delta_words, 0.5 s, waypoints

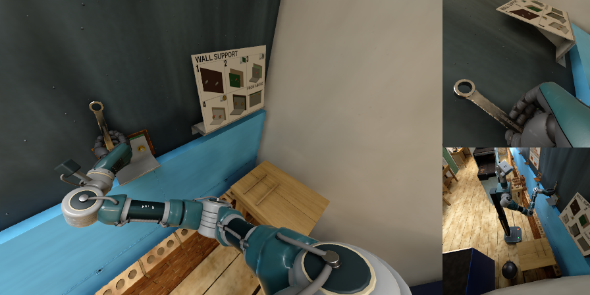R -358 282 385, -67 -15 73, 73 5 68, 15, tips 14 31 124, 21 62 125, 4 61 125, -12 59 121, -27 59 109. Base. Head -32 40. Camera 1541, 0 65 76, 100 0 0

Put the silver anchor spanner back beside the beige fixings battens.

R left 1 up 15 near 1 tipaway 0 close 15t501518494i500492497m500497499r500499500 B500500500 E504500
